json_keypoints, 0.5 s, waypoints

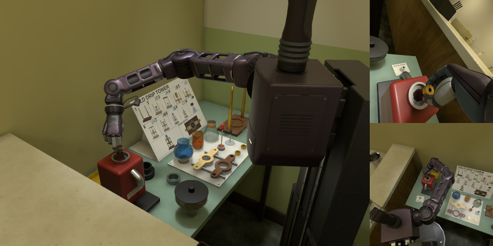R 530 -206 254, 0 0 -100, -10 100 0, 18, tips 12 23 104, 20 53 105, 5 54 105, -8 34 48, -18 34 43. Base. Camera 241 658 860, 6 -86 -50, -100 -7 0
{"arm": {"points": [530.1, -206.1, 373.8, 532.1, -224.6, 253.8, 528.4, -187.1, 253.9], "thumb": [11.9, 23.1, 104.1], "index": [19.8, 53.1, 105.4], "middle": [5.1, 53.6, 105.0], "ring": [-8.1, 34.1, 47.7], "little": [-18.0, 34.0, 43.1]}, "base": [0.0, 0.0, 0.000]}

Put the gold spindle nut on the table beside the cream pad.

{"arm": {"points": [530.4, -205.8, 374.6, 531.9, -217.1, 254.5, 527.7, -194.5, 254.6], "thumb": [13.3, 36.6, 100.0], "index": [18.4, 44.4, 102.6], "middle": [4.9, 46.3, 102.1], "ring": [-8.2, 34.2, 47.5], "little": [-17.7, 34.0, 43.1]}, "base": [0.1, 0.1, 0.000]}
